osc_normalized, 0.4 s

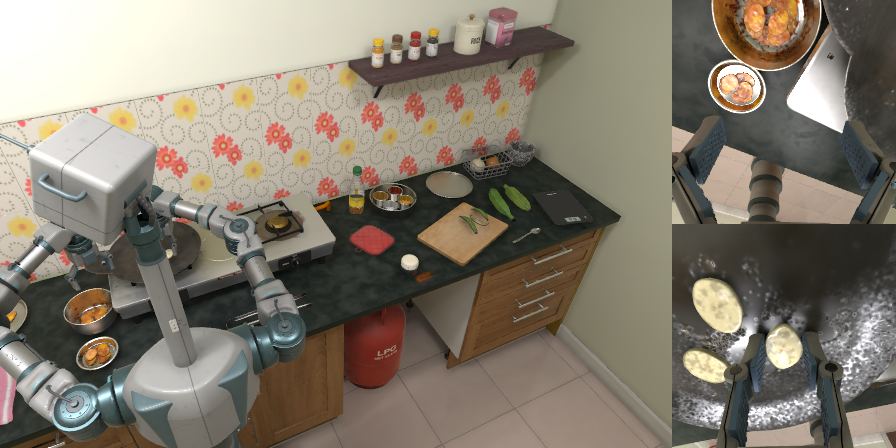R 624 -27 1017, 1 0 -100, -29 -96 0, 32. L 533 191 1072, 0 0 -100, 43 -90 0, 96. Base. Camera -696 -27 2121, 70 -33 -64, -43 -90 0

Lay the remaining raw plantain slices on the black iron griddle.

[-0.003, 0.003, -0.007, 0.000, 0.000, 0.000, 0.41, 0.000, 0.000, 0.000, 0.000, 0.000, 0.000, -1.00, 0.000, 0.000, 0.000]
